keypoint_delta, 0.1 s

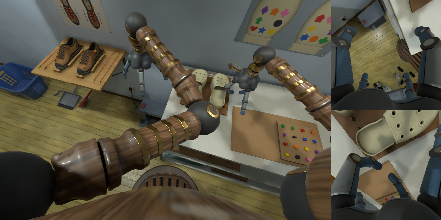R 425 719 513, 0 100 1, 100 0 -3, 30, tips 0 -26 163, 146 0 157, 0 24 163, -144 0 159. L -109 598 535, 0 100 0, 100 0 -4, 195, tips 0 110 179, 110 0 179, 0 -110 179, -110 0 179. Base. Camera 856, 0 88 48, 100 0 0

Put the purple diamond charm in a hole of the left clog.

R543503468506500494495500499t500503500i500500500m500498500r498500499 L500500500 B500500500
